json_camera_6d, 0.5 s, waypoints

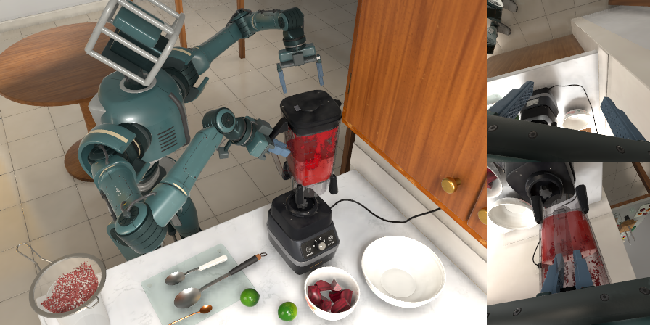R 101 -34 1217, 76 29 59, -32 -62 71, 16. L 188 -246 1503, 23 87 44, 97 -19 -12, 106. Base. Camera 1165, -3 -74 -67
{"right": {"position": [0.101, -0.034, 1.217], "rotation": [-0.570, 0.728, 0.381, -0.319, -0.623, 0.715], "gripper": 0.016}, "left": {"position": [0.188, -0.246, 1.503], "rotation": [0.022, -0.455, 0.890, 0.974, -0.192, -0.123], "gripper": 0.106}, "base": [0.000, 0.000, 0.000]}

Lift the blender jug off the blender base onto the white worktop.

{"right": {"position": [0.208, -0.115, 1.351], "rotation": [-0.591, 0.662, 0.460, -0.166, -0.659, 0.734], "gripper": 0.000}, "left": {"position": [0.186, -0.248, 1.504], "rotation": [0.022, -0.456, 0.890, 0.974, -0.192, -0.122], "gripper": 0.106}, "base": [0.000, 0.000, 0.000]}
